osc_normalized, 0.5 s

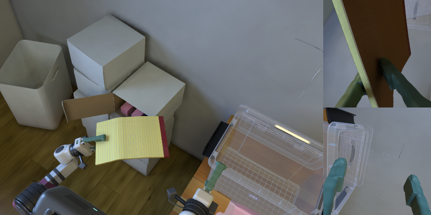R 431 -214 1080, 98 11 -18, 18 -2 98, 90. L 418 249 798, 61 -62 49, 28 -41 -87, 7. Camera 9 -264 1911, 50 31 -80, 61 -79 7

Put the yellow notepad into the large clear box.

[-0.012, 0.002, -0.003, -0.047, -0.022, -0.012, -0.80, 0.279, -0.484, 0.478, -0.098, -0.062, -0.327, 0.99]
